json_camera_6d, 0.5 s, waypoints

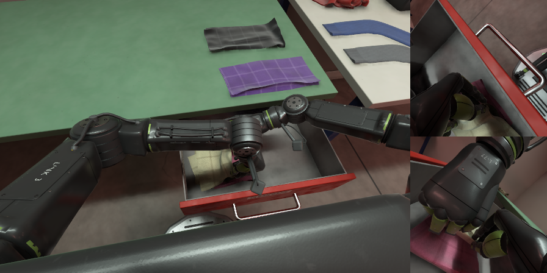R 81 27 647, -41 50 77, -90 -6 -43, 0, tips 15 36 125, 21 52 126, 3 50 126, -12 47 122, -28 49 110. L 97 110 600, -42 47 78, -89 -7 -44, 0, tips 13 -37 126, 23 -50 126, 3 -52 127, -12 -47 121, -28 -48 109. Base. Head -10 60. Camera 1293, 0 -50 -87
{"right": {"position": [0.081, 0.027, 0.647], "rotation": [0.166, 0.866, -0.471, -0.899, -0.064, -0.433], "gripper": 0.000, "thumb": [0.015, 0.036, 0.125], "index": [0.021, 0.052, 0.126], "middle": [0.003, 0.050, 0.126], "ring": [-0.012, 0.047, 0.122], "little": [-0.028, 0.049, 0.110]}, "left": {"position": [0.097, 0.110, 0.600], "rotation": [0.153, 0.881, -0.447, -0.894, -0.070, -0.443], "gripper": 0.000, "thumb": [0.013, -0.037, 0.126], "index": [0.023, -0.050, 0.126], "middle": [0.003, -0.052, 0.127], "ring": [-0.012, -0.047, 0.121], "little": [-0.028, -0.048, 0.109]}, "base": [0.000, 0.000, 0.000], "head": [-0.168, 1.047]}

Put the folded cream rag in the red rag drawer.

{"right": {"position": [0.084, 0.026, 0.647], "rotation": [0.166, 0.867, -0.470, -0.913, -0.045, -0.406], "gripper": 0.000, "thumb": [0.016, 0.049, 0.120], "index": [0.021, 0.048, 0.124], "middle": [0.004, 0.050, 0.124], "ring": [-0.013, 0.054, 0.123], "little": [-0.029, 0.054, 0.110]}, "left": {"position": [0.099, 0.111, 0.602], "rotation": [0.155, 0.882, -0.445, -0.911, -0.047, -0.410], "gripper": 0.000, "thumb": [0.016, -0.051, 0.121], "index": [0.020, -0.047, 0.124], "middle": [0.004, -0.052, 0.125], "ring": [-0.014, -0.054, 0.122], "little": [-0.029, -0.054, 0.110]}, "base": [0.000, 0.000, 0.000], "head": [-0.168, 1.046]}
